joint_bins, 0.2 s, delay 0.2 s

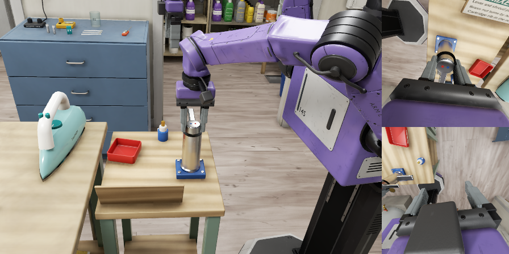R joints 162 -17 -36 92 54 -100 -5, 460 -364 300, 0 0 -100, 0 -100 0, 94. L joints 138 -2 54 86 -10 -81 -15, 450 -58 160, 0 0 -100, 99 -13 0, 41. Torso joints 666. Base. Camera 631 648 623, -20 -82 -54, -98 21 5

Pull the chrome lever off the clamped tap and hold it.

127 128 128 127 128 128 128 255 133 130 132 121 137 113 131 83 128 128 128 128
